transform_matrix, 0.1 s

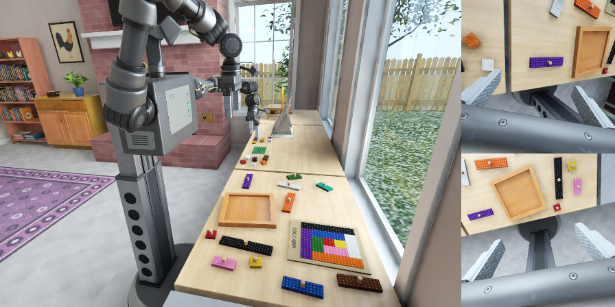R 376 -88 1208, 0 0 -100, 0 -100 0, 110. L 369 454 955, 11 -47 -87, -14 -88 46, 110. Base. Camera 580 -910 1382, -24 90 -37, 97 24 -4
right matrix: 1.000 0.000 0.000 0.376 0.000 -1.000 0.001 -0.088 0.000 -0.001 -1.000 1.208; gripper: 0.110
left matrix: 0.983 -0.140 0.115 0.369 -0.070 -0.878 -0.474 0.454 0.167 0.458 -0.873 0.955; gripper: 0.110
base: 0.000 0.000 0.000

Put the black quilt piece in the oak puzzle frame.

right matrix: 1.000 0.000 0.000 0.377 0.000 -1.000 0.001 -0.089 0.000 -0.001 -1.000 1.207
left matrix: 0.954 -0.291 0.068 0.364 -0.219 -0.836 -0.503 0.413 0.204 0.465 -0.862 0.919
